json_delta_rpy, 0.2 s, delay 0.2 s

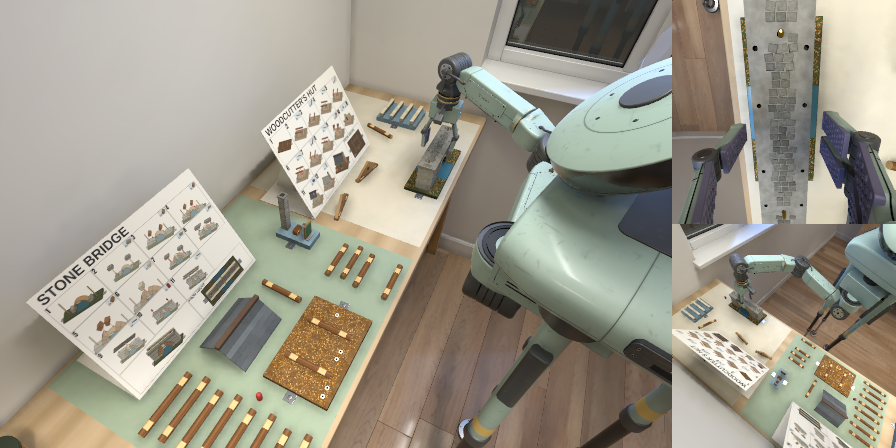R 643 -431 117, 0 1 -100, 96 27 0, 73. Base. Camera 120 578 887, 48 -50 -72, -72 -69 0

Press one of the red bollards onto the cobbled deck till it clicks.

{"arm": {"position": {"x": -8.6, "y": 47.4, "z": 3.0}, "rotation": {"roll": -0.1, "pitch": 0.1, "yaw": -5.9}}}
